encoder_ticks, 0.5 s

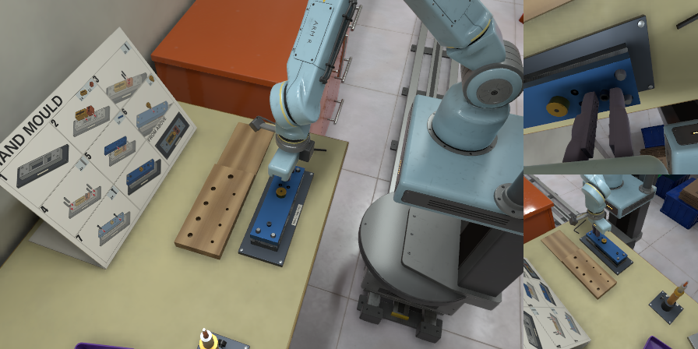R joints -6 43 45 114 147 -49 98, 422 287 807, 0 0 -100, -10 -100 0, 14. Torso joints 428. Camera 289 852 1520, 21 -58 -79, -95 -32 -1
1982,2534,2565,3350,3720,1487,3167,14,428

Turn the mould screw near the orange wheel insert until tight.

2094,2660,2772,3335,3602,1301,2601,14,427
